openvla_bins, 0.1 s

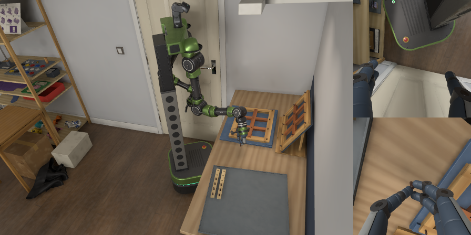R 459 179 1863, 9 77 63, -22 -60 77, 0, tips 0 -7 145, 12 10 147, -12 3 145. L 161 -63 2578, 20 79 58, -94 0 33, 126, tips 0 75 145, 12 -74 147, -12 -74 147. Base. Camera 2205, -13 -79 -60

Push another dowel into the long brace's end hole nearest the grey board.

138 118 139 128 124 125 0 128 128 128 128 128 128 128 128 128 128 128 128 128 128 128 255 128 128 128 128 128 128 128 128 128 128 128 128
